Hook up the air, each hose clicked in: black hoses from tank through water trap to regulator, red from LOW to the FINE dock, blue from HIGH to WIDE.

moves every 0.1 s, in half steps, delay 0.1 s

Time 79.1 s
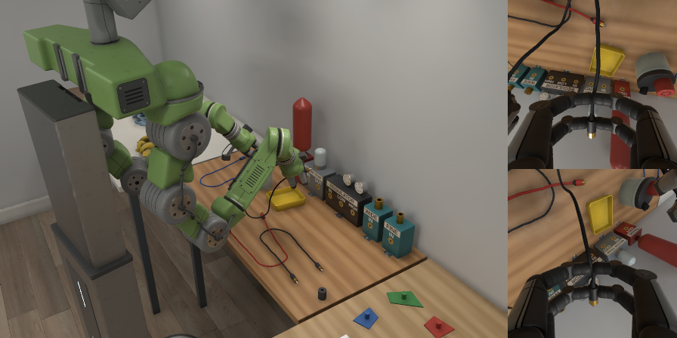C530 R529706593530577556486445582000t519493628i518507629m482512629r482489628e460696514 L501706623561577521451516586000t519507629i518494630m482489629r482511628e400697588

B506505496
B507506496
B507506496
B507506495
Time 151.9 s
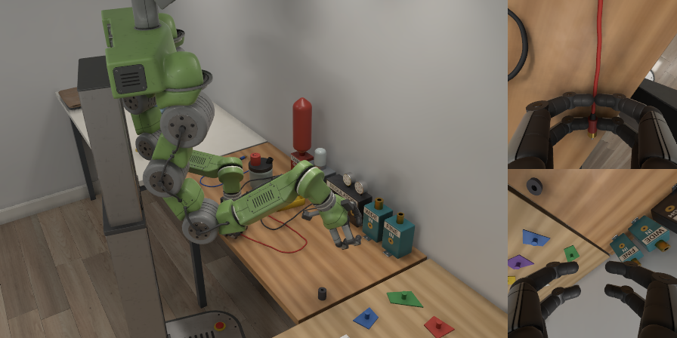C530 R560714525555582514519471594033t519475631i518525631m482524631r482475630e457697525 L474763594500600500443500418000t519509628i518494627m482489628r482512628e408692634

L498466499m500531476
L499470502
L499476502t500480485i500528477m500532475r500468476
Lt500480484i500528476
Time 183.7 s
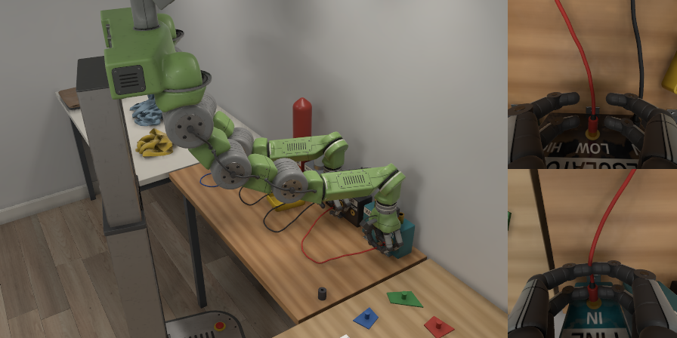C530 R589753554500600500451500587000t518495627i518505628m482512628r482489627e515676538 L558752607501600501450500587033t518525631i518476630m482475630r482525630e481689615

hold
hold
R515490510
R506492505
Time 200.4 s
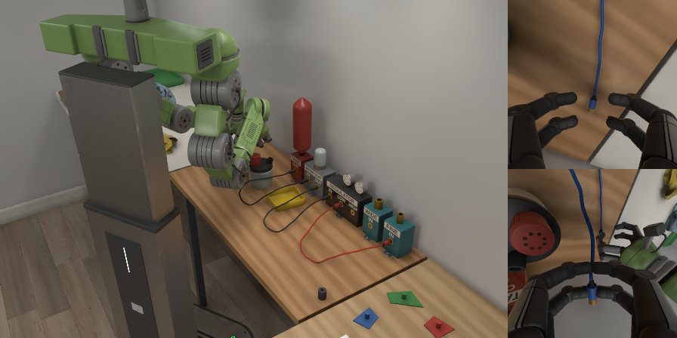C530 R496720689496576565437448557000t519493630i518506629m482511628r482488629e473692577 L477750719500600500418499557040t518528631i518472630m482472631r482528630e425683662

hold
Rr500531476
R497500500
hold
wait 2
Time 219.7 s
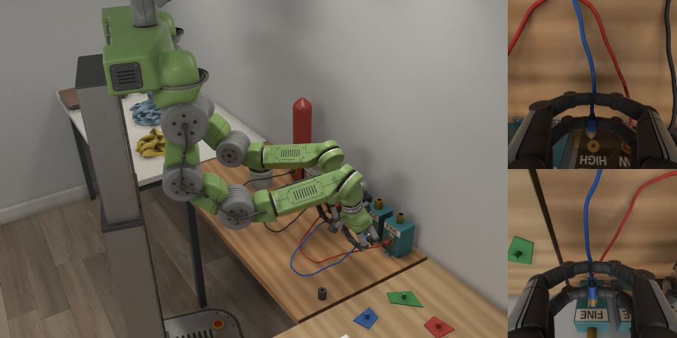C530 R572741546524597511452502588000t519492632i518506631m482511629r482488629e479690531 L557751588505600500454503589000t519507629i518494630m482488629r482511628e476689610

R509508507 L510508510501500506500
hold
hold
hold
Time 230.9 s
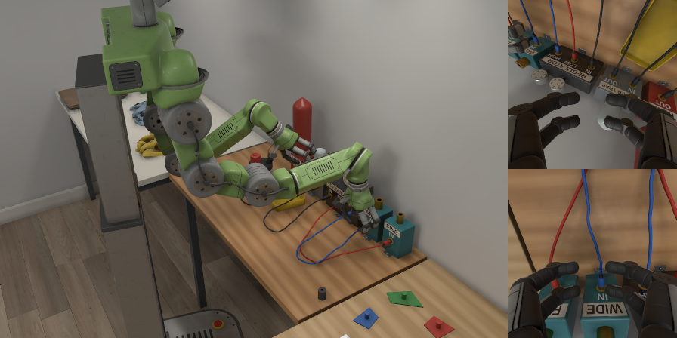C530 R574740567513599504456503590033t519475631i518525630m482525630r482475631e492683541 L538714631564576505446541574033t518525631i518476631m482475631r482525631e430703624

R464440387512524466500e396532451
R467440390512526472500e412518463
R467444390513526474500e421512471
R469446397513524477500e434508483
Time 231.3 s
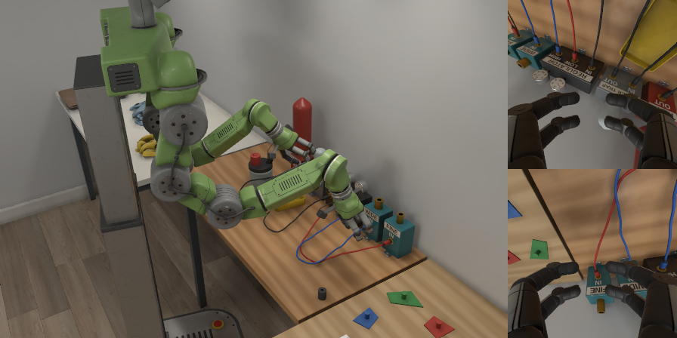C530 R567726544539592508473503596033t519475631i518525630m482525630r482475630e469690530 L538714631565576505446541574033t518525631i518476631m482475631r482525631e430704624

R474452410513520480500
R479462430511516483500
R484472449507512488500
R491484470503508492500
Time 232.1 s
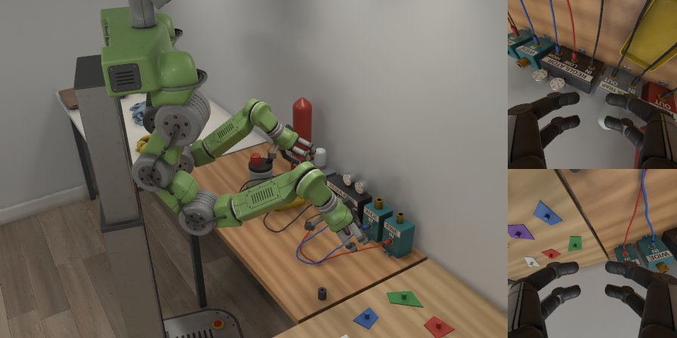C530 R561714520557582510491494599033t519475631i518525630m482525630r482475630e456692527 L538714631564576505446541574033t518525631i518476631m482475631r482525631e430704624

hold
B496501500
B483503499
B468507499
B458509499
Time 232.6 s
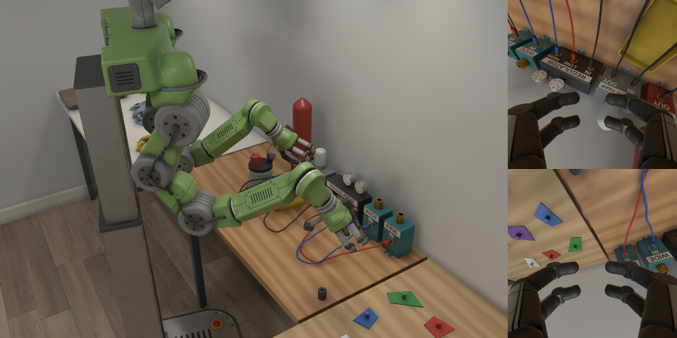C530 R560715520556582510491494599033t519475631i518525630m482525630r482475630e453692527 L537715631564577505446541574033t518525631i518476631m482475631r482525631e427704623

B457509499
R492494501 L490496503 B465507499
B481504499
hold
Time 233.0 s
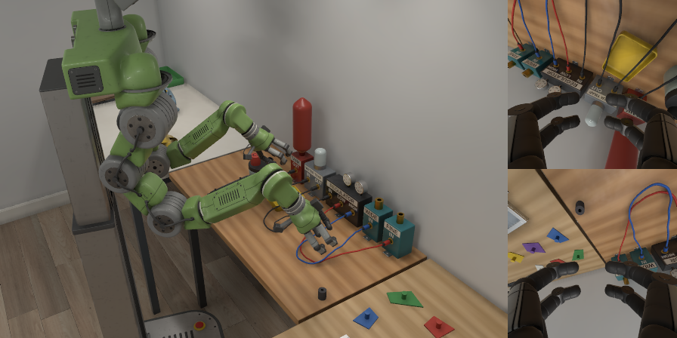C530 R539713519558581509492494599033t519475631i518525630m482525630r482475631e435692526 L515713629565576505447541574033t518525631i518476631m482475631r482525631e410704623

hold
hold
hold
hold
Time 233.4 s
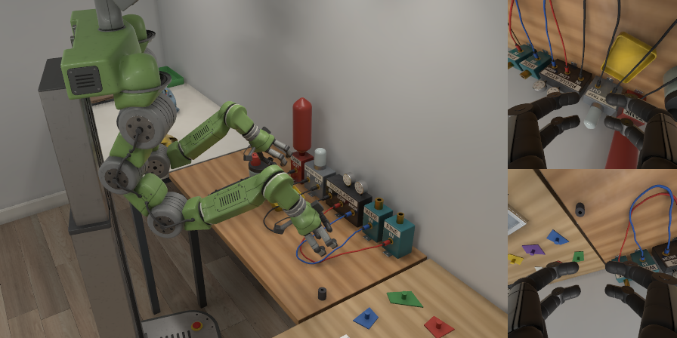C530 R542715519556582509492494599033t519475631i518525630m482525630r482475631e434692526 L519715630564577505446541574033t518525631i518476631m482475631r482525631e410704623

L484492500500500497500
hold
hold
hold
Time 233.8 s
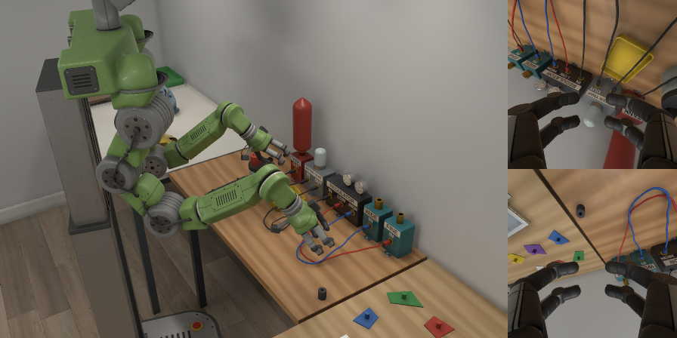C530 R539714519557582509492494599033t519475631i518525630m482525630r482475630e434692526 L516714630565576505447541574033t518525631i518476631m482475631r482525631e409704623

R503518500499500507500t500499500i500501500m500501500r500499500
R500534500498500516500t500497500i500503500m500503500r500497500
R498554499496498525500
R500572497494498533500
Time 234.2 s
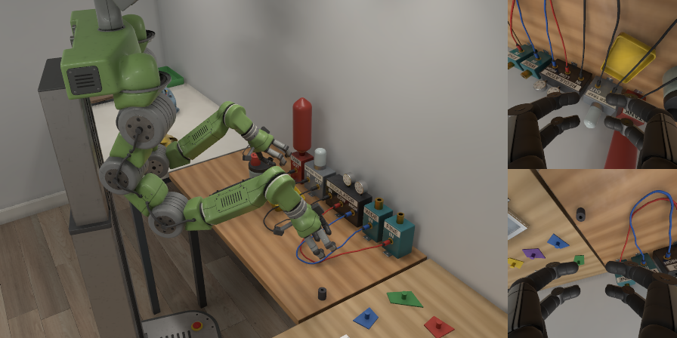C530 R540718519552585509492495600035t519474631i518526631m482526631r482474631e436691526 L517715630565576505446541574033t518525631i518476631m482475631r482525631e409704623

R509586489493496535500
R513586480492494527500
R508560483496496492500
R499530489502498458500
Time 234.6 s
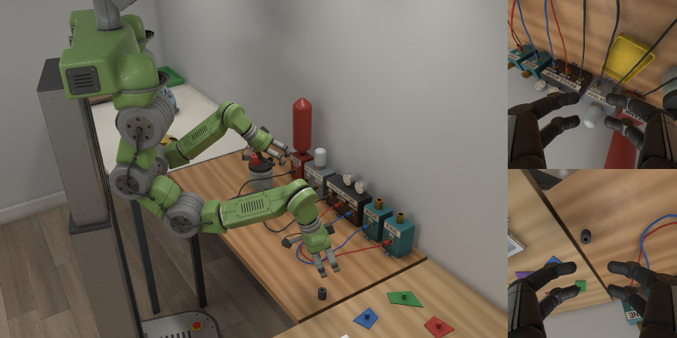C530 R541736516531595505490498599039t519472631i518528631m482528631r482472631e447691524 L517714630565576505447541574033t518525631i518476631m482475631r482525631e409704623

R491516493503498448500
R491514495502500453500
R496522499500500472500
R498528499
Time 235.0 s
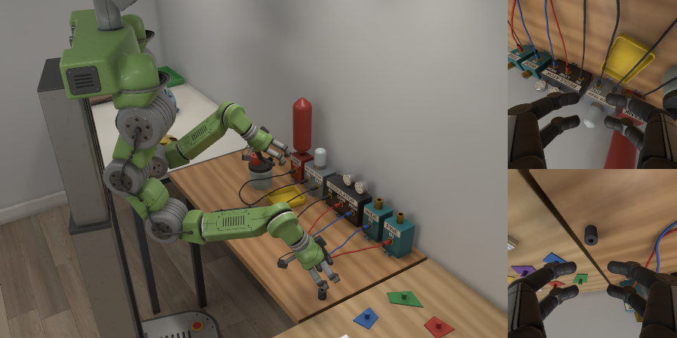C530 R542742515557582508488499599039t519472631i518528631m482528631r482472631e431697527 L516714630565576505447541574033t518525631i518476631m482475631r482525631e409704623

R501520498
hold
hold
R496496502
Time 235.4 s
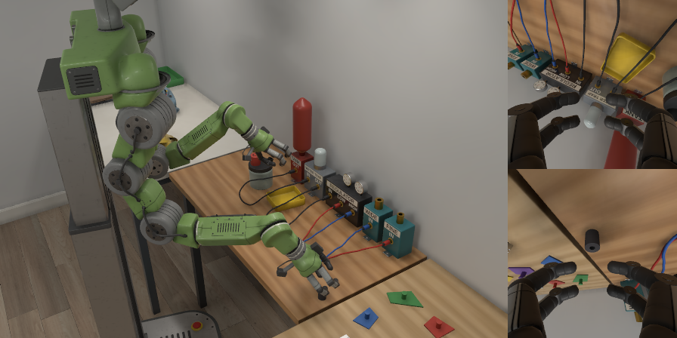C530 R542746514561579507488500599039t519472631i518528631m482528631r482472631e429698527 L517715630565576505447541574033t518525631i518476631m482475631r482525631e409704623

R497498500
R499510502
R499522502
R499530502
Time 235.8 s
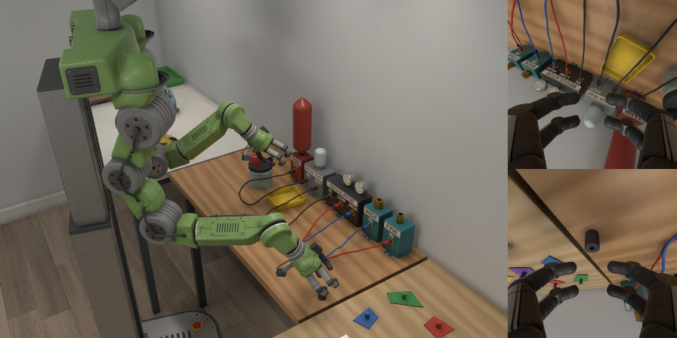C530 R542747514561579507488500599039t519472631i518528631m482528631r482472631e429698527 L517714630565576505447541574033t518525631i518476631m482475631r482525631e409704623

R500532500501502498500
R499530502
R497524500
R497514500
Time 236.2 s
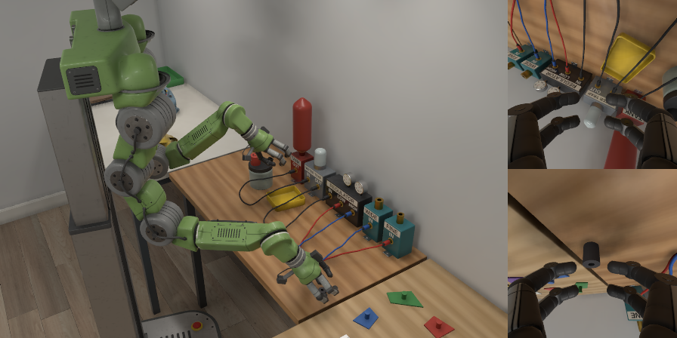C530 R542754515561579507489500599039t519472631i518528631m482528631r482472631e429699527 L517714630565576505447541574033t518525631i518476631m482475631r482525631e409704623

hold
hold
hold
Rt500507500i500495500m500495500r500505500
hold
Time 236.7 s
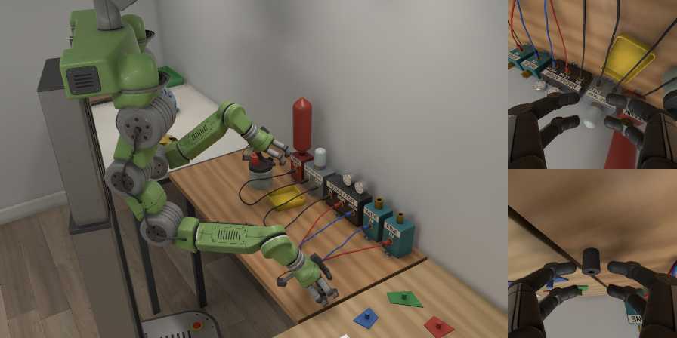C530 R542756515561579507489500599039t519472631i518528631m482528631r482472631e429699527 L517714630565576505447541574033t518525631i518476631m482475631r482525631e409704623

Ri500495500m500495500r500505500
Ri500495500m500495500r500505500
Ri500495500m500495500r500505500
Rt500501500i500495500m500495500r500505500
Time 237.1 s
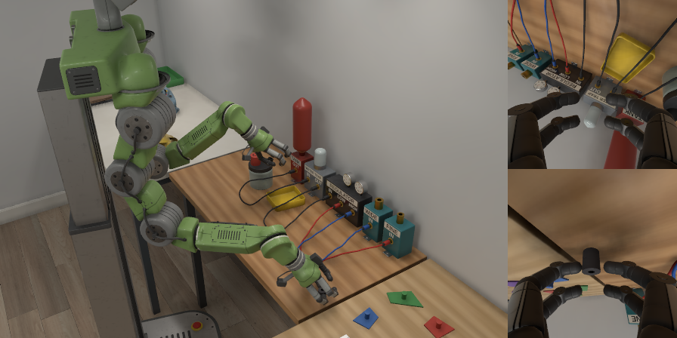C530 R542755515561579507489500599026t519479631i518522631m482522630r482478631e429699527 L517714630565576505447541574033t518525631i518476631m482475631r482525631e409704623

Rt500503500i500495500m500495500r500505500
Rt500503500i500495500m500495500r500505500
Rt500499500i500500499m500495500r500505500
Rt500498499i500501499m500495500r500505500
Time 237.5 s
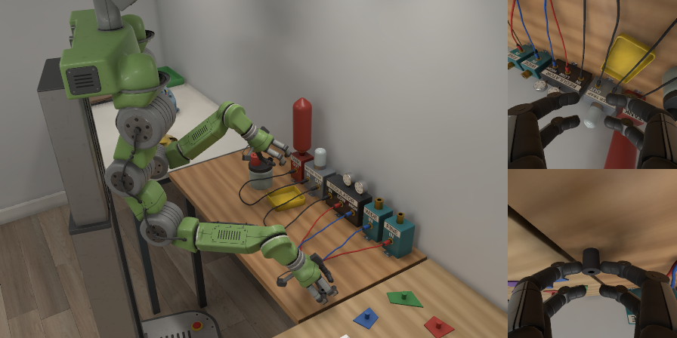C530 R542755515561579507489500599020t519481631i518517631m482516631r482484631e429699527 L517714630565576505447541574033t518525631i518476631m482475631r482525631e409704623

Rm500495500r500505500
Rm500495500r500505500
Rm500495500r500505500
Rm500495500r500505500
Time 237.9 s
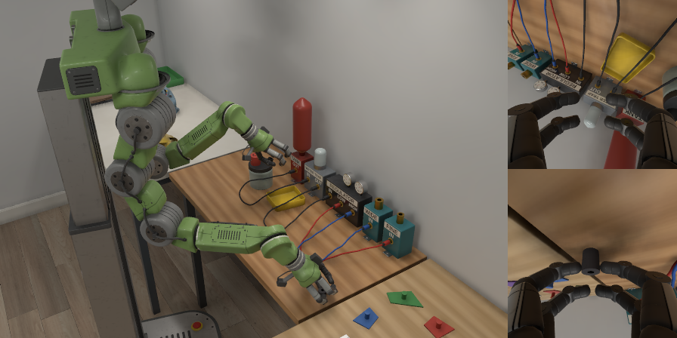C530 R542756515561579507489500599023t519479630i518518630m482510631r482490631e429699527 L517714630565576505447541574033t518525631i518476631m482475631r482525631e409704623

Rt500503500m500498500r500502500
Rt500506499i500496499m500497498r500503498
Rt500505500i500498500m500497499r500503499
Rm500498499r500502499
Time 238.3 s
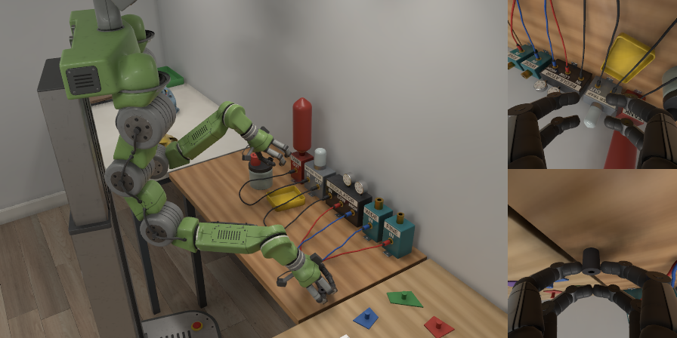C530 R542755515561579507489500599021t519481630i518518630m482507631r482493631e429699527 L517714630565576505447541574033t518525631i518476631m482475631r482525631e409704623

Rt500504498i500495497m500495497r500505497
Rt500506497i500491496m500491495r500509495
R497492500t500507496i500490495m500491494r500509494
R498482499t500507497i500490496m500490495r500510495
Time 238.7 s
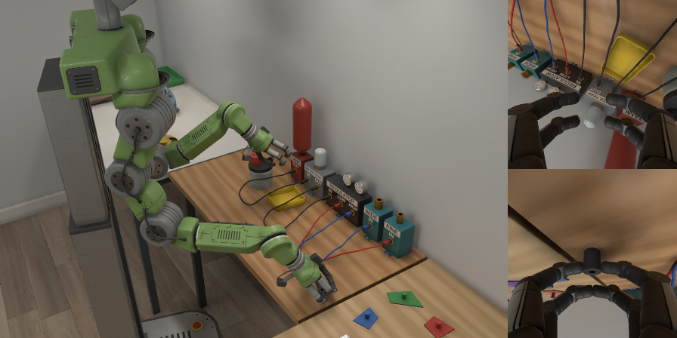C530 R542755515561579507489500599018t519483631i518517630m482506630r482494630e429699527 L517714630565576505447541574033t518525631i518476631m482475631r482525631e409704623

R498470499
R499462502
R499462502
R500468500
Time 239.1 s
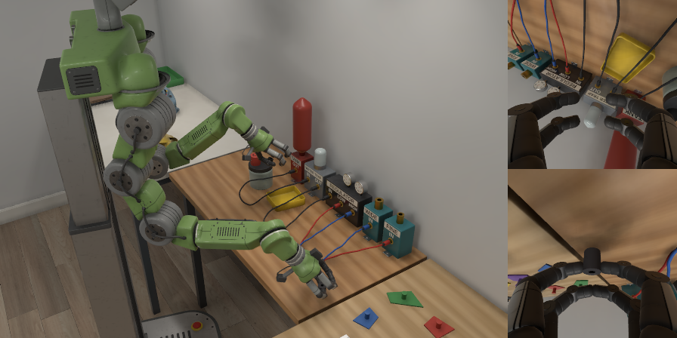C530 R542750515561579507489500599017t519483631i518517630m482506631r482494631e429699527 L517714630565576505447541574033t518525631i518476631m482475631r482525631e409704623

R498480499
R498490499
hold
hold
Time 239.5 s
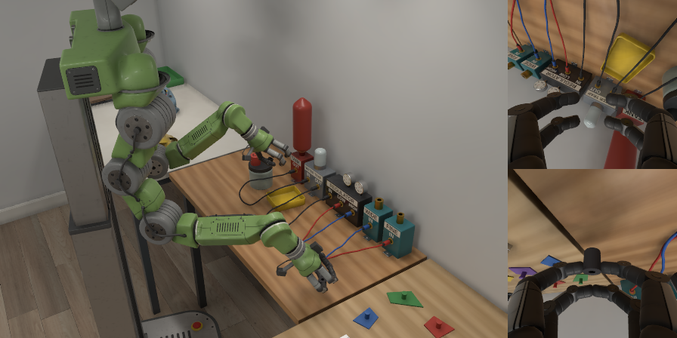C530 R542746515561579507489500599017t519483631i518517630m482506631r482494631e429698527 L517714630565576505447541574033t518525631i518476631m482475631r482525631e409704623

hold
R500492516
R502484532
R505480552
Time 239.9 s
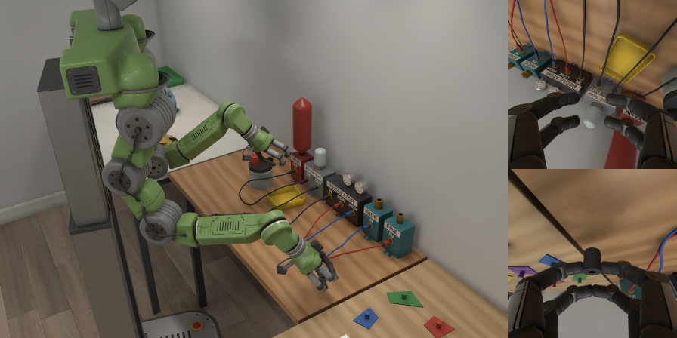C530 R543745517561579507489500599017t519483631i518517630m482506631r482494631e429698527 L517714630565576505447541574033t518525631i518476631m482475631r482525631e409704623

R507480569
R508488580
R509494589
R510498590
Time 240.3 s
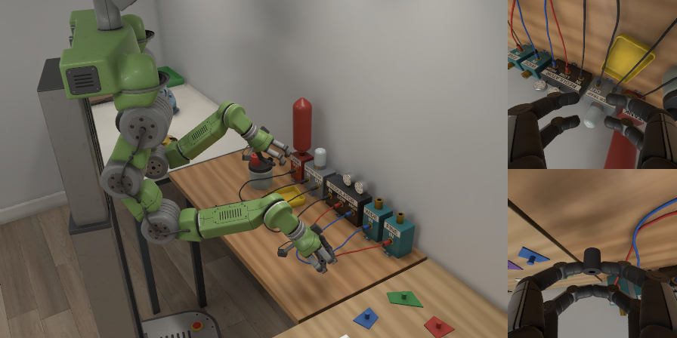C530 R544742532561579507489500599017t519483631i518517630m482506631r482494631e429697527 L517714630565576505447541574033t518525631i518476631m482475631r482525631e409704623

R510498590
R510498590
R508500590
R509506586
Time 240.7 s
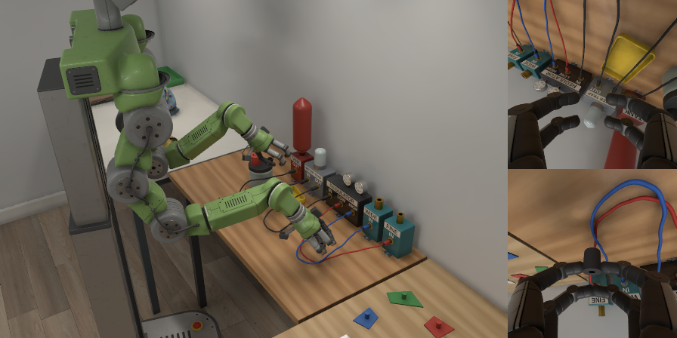C530 R547742552561579507489500599017t519483631i518517630m482506631r482494631e433697527 L517714630565576505447541574033t518525631i518476631m482475631r482525631e409704623

R507516575
R504532547
R501544518
R499546504t500507496i500491497r500510494
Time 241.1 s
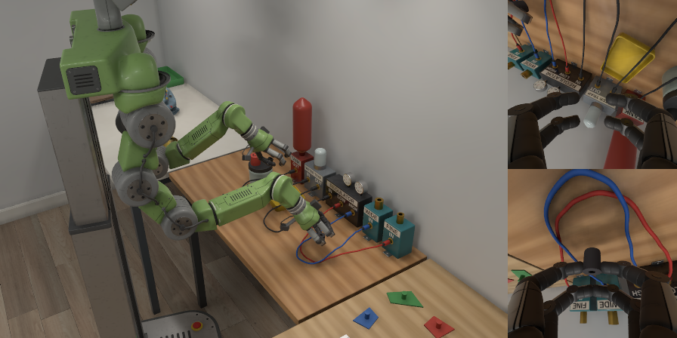C530 R548747565561579507489500599017t519483631i518517630m482506631r482494631e439697530 L517714630565576505447541574033t518525631i518476631m482475631r482525631e409704623

R497540500
R498528499
R498516499
R498506499
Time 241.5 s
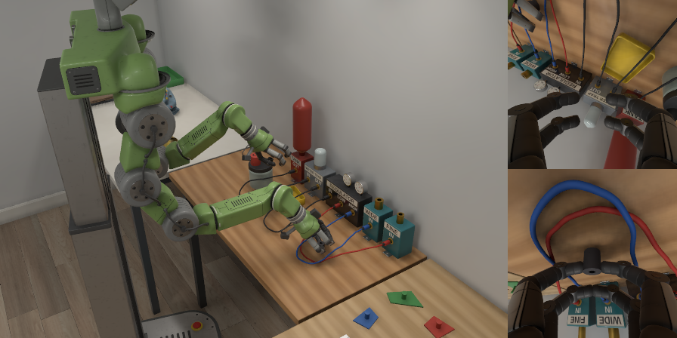C530 R548755565561579507489500599017t519484631i518517630m482506631r482494631e439699530 L517714630565576505447541574033t518525631i518476631m482475631r482525631e409704623

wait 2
Rt500506497i500493497m500492496r500508496
Rt500502499i500497499m500497499r500503499
Rt500499500i500501500m500501500r500499500
Rt500499500i500501500
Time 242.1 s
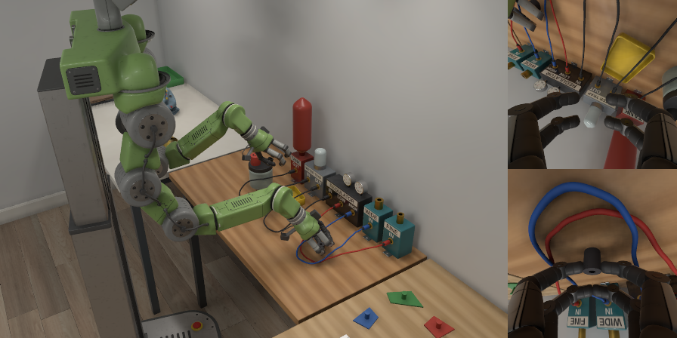C530 R548755565561579507489500599018t519483631i518518630m482506631r482494631e439699530 L517714630565576505447541574033t518525631i518476631m482475631r482525631e409704623

Rt500498500i500502500m500502500r500498500
Rt500498500i500502500m500502500r500498500
Rt500495500i500505500m500507500r500493500
Rt500491500i500510500m500516500r500483500
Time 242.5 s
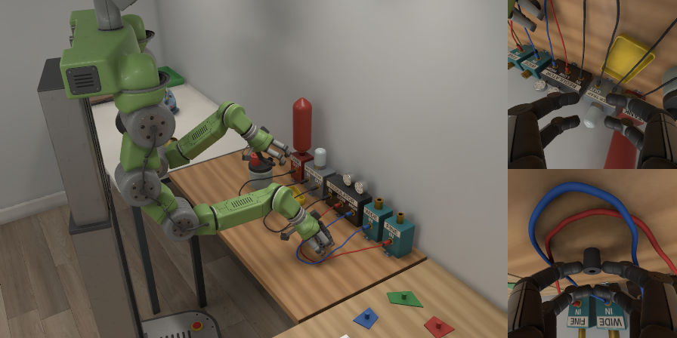C530 R548755565561579507489500599024t519480631i518520631m482509631r482492631e439699530 L517714630565576504447541574033t518525631i518476631m482475631r482525631e409704623

Rt500490500i500511501m500518500r500482500
Rt500495500i500507500
Ri500502499m500507499r500493499
Ri500498499
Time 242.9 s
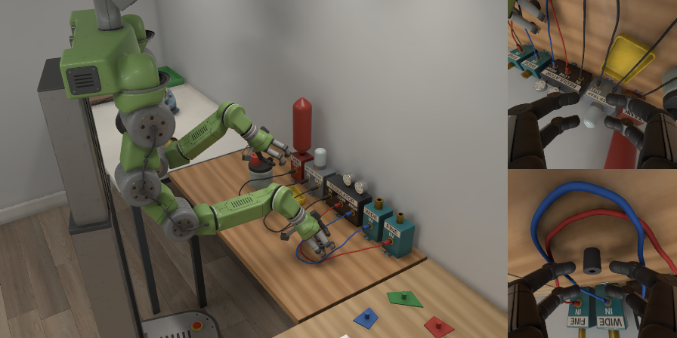C530 R548755565561579507489500599043t519471631i518530631m482526631r482474631e439699530 L517714630565576504447541574033t518525631i518476631m482475631r482525631e409704623

hold
hold
hold
R498484499
R498470499
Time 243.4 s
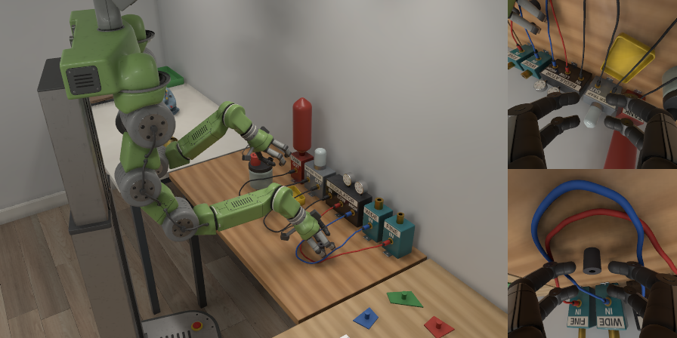C530 R548755565561579507489500599041t519471631i518528630m482528630r482472630e439699530 L517714630565576504447541574033t518525631i518476631m482475631r482525631e409704623

R499456502
R500450500
R498456499
R498466499
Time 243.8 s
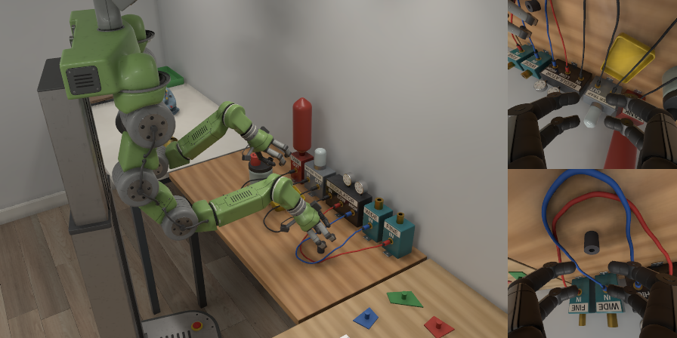C530 R548746565562579507489500599041t519471631i518528630m482528630r482472630e439698530 L517714630565576504447541574033t518525631i518476631m482475631r482525631e409704623

R500482500
R500494500
hold
hold
R494490488503500500500
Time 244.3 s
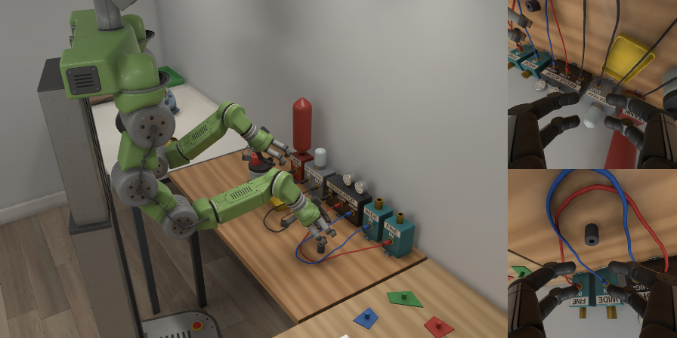C530 R548743565561579507489500599041t519471631i518528630m482528630r482472630e439697530 L517714630565576504447541574033t518525631i518476631m482475631r482525631e409704623

R491482475504502501500
R487470462506504502500
R484462449509506505500
R481450437512510507500
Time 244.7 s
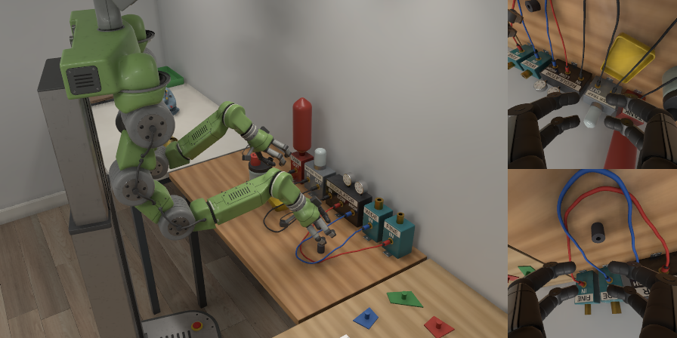C530 R547739560561579509490497599041t519472631i518528630m482528630r482472630e437696529 L517714630565576504447541574033t518525631i518476631m482475631r482525631e409704623

R479440427514512508500
R478434424514512511500
R479434427514512511500
R483442438513510510500
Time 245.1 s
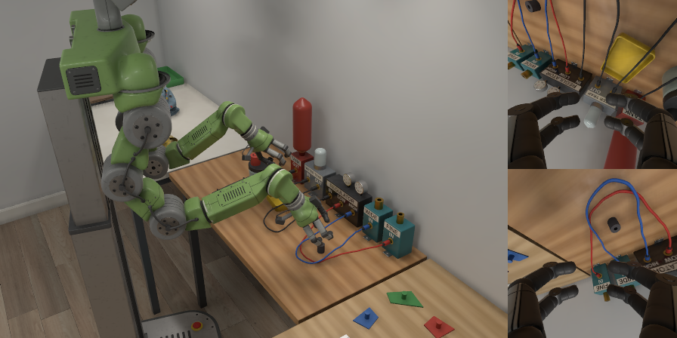C530 R543727546556582512498486599041t519472631i518528630m482528630r482472630e433694527 L517714630565576504447541574033t518525631i518476631m482475631r482525631e409704623

R486452450511508509500
R489464466508506506500
R492474478506506505500
R494486488e508500499
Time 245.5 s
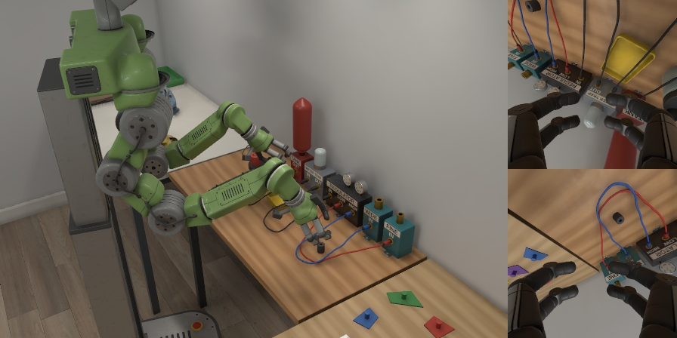C530 R540717535552584516505478597041t519472631i518528630m482528630r482472630e435690527 L517714630565576504447541574033t518525631i518476631m482475631r482525631e409704623

Re506504499
hold
hold
hold
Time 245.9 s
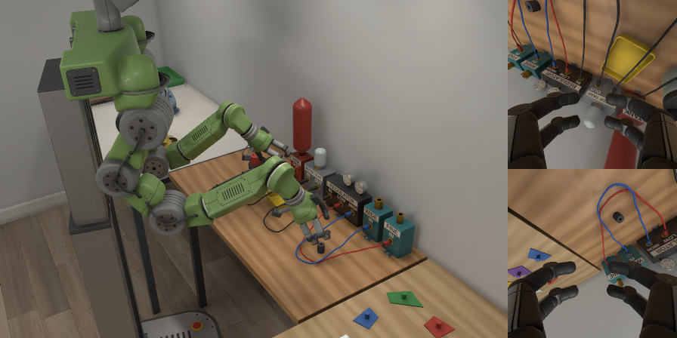C530 R540715533552584517507476597041t519472631i518528630m482528630r482472630e436690526 L517714630565576504447541574033t518525631i518476631m482475631r482525631e409704623

hold
hold
hold
hold
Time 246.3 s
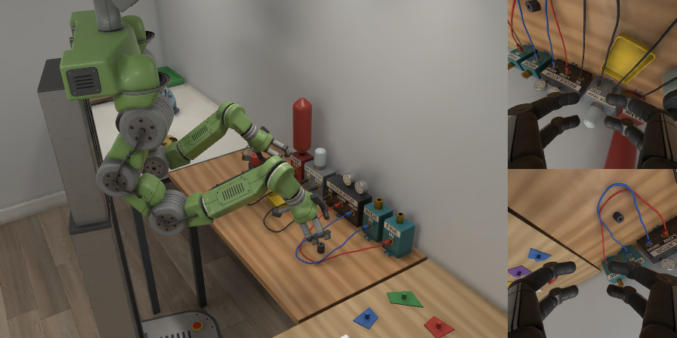C530 R540715533551584516507477597041t519472631i518528630m482528630r482472630e436690526 L517714630565576504447541574033t518525631i518476631m482475631r482525631e409704623

hold
hold
hold
hold
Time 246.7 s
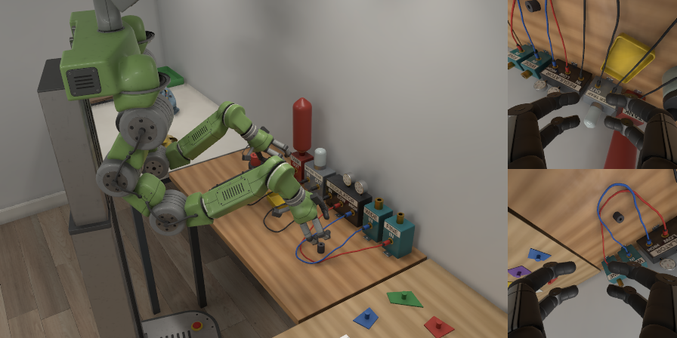C530 R540715533551584516507477597041t519472631i518528630m482528630r482472630e436690526 L517714630565576505447541574033t518525631i518476631m482475631r482525631e409704623

done
